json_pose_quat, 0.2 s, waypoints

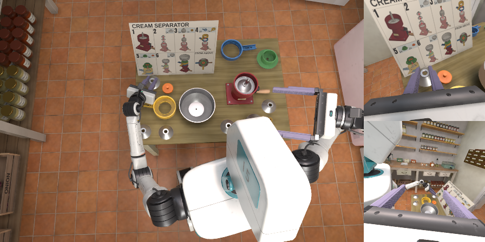R 243 -177 1239, 44 85 -29, 88 -47 -1, 128. L 630 171 826, 67 -44 -60, -55 -83 0, 28. Base. Camera 123 156 1979, 22 -6 -97, -28 -96 0
{"right": {"position": [0.243, -0.177, 1.239], "rotation": [0.310, -0.689, -0.414, -0.509], "gripper": 0.128}, "left": {"position": [0.630, 0.171, 0.826], "rotation": [0.130, 0.856, -0.256, 0.430], "gripper": 0.028}, "base": [0.000, 0.000, 0.000]}

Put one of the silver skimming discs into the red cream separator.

{"left": {"position": [0.614, 0.127, 0.854], "rotation": [0.148, 0.844, -0.293, 0.424], "gripper": 0.018}}
